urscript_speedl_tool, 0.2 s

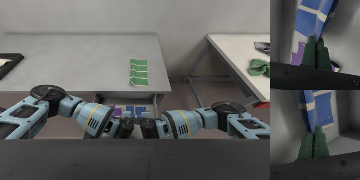R 54 590 202, -4 82 57, -1 -57 82, 4. L -41 588 205, 2 82 57, 0 57 -82, 3. Base. Head 0 55. Camera 1308, 0 82 57, 100 0 0

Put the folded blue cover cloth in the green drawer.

speedl(in_tool([0.002, -0.025, 0.003, 0.08, -0.01, -0.01]), a=5) # right
rq_move(255) # right
speedl(in_tool([-0.002, 0.026, 0.002, -0.07, 0.01, 0.00]), a=5) # left
rq_move(255) # left
set_base([0.000, 0.000, 0.00])
set_head([0.00, 0.00])
